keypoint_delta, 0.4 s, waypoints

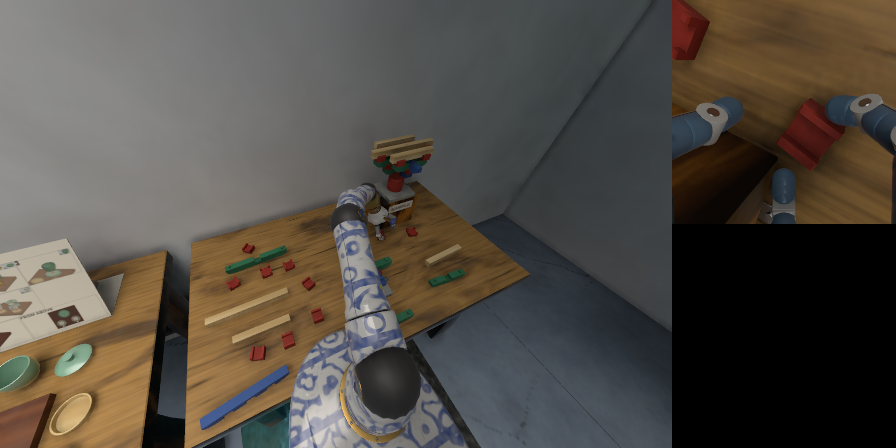R 224 755 723, 41 91 6, -90 42 -15, 63, tips 0 -39 146, 34 20 147, -35 20 147. Base. Head -24 45. Camera 803, 0 70 71, 100 0 0

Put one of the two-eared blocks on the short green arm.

R500521500483508498516493503t500509500i491495500m507496499 B500500500
